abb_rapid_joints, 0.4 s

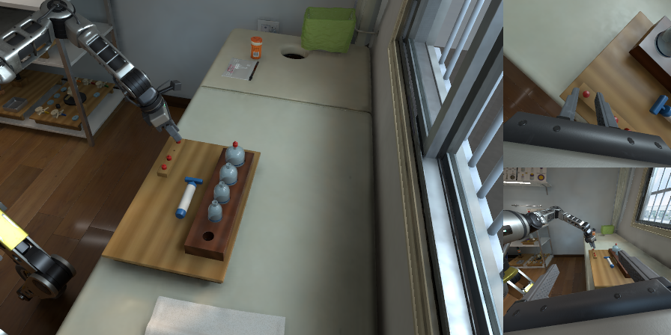R joints 42 26 -10 98 -61 87 -60, 423 -90 981, -17 98 -7, 95 18 25, 110. L joints 24 102 -42 110 -111 58 68, 376 535 758, 30 30 -91, 70 -72 0, 30. Torso joints 242. Base. Camera 942 -212 1510, -28 66 -69, 90 43 5
T_ROB_R: MoveAbsJ [42.0,25.6,-10.0,97.9,-61.3,87.4,-60.4], vmax, fine, tool0;
T_ROB_R: g_MoveTo 110.0;
T_ROB_L: MoveAbsJ [24.0,101.7,-42.1,110.5,-110.8,58.3,68.4], vmax, fine, tool0;
T_ROB_L: g_MoveTo 30.2;
Set_torso [242.4];
Set_base [0.0,0.0,0.0];

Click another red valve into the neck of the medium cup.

T_ROB_L: MoveAbsJ [22.7,99.7,-43.4,109.4,-113.7,56.6,69.8], vmax, fine, tool0;
Set_base [-0.1,0.0,0.0];
